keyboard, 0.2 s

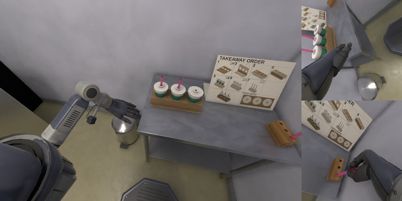R 711 454 246, -1 100 0, 30 0 95, 1, tips 15 38 124, 21 51 125, 4 58 126, -13 50 122, -28 52 109. L -166 546 340, -19 97 15, -98 -19 -5, 29, tips 56 -104 74, 27 -143 97, 5 -153 101, -18 -145 97, -40 -123 85. Base. Camera 648, 0 77 64, 100 0 0

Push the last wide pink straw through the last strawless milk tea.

R> r33 x1 thumb 0 2 -1 index 0 -2 -1 middle 0 -2 -1
